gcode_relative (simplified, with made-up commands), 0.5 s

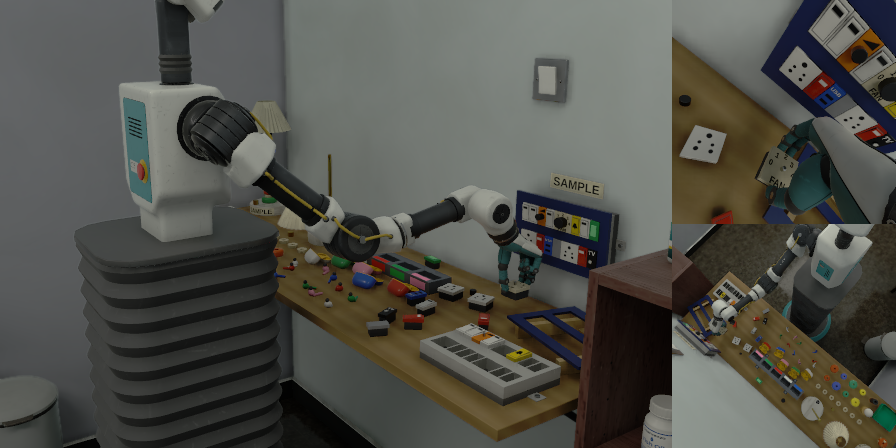R 651 -321 94, 0 -1 -100, 100 3 0, 43, tips 15 16 124, 23 74 125, 7 74 125, -10 41 57, -21 40 52. Base. Camera -540 -1443 682, 51 81 -27, 84 -54 -1

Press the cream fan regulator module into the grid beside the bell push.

G91 G1 X-88.4 Y-75.8 Z2.1 A0.2 B0.0 C-1.1 S28.6
M100 (ring) -0.5 2.4 -1.0
M100 (little) -0.5 1.2 -1.6
